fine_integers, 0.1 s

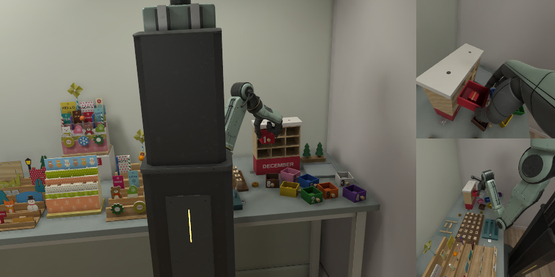R 411 -301 217, 31 4 -95, 11 -99 -1, 32, tips 20 21 148, 20 91 150, 8 54 76, -13 52 68. Base. Camera -1219 -98 781, 94 3 -33, 1 -100 -5
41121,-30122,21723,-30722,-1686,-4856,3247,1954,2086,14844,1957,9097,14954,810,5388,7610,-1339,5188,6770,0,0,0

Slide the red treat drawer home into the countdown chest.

41624,-30031,21714,-30719,-1699,-4861,1703,2055,3434,14657,2152,7801,14779,812,5315,7582,-1338,5197,6773,9,1,1
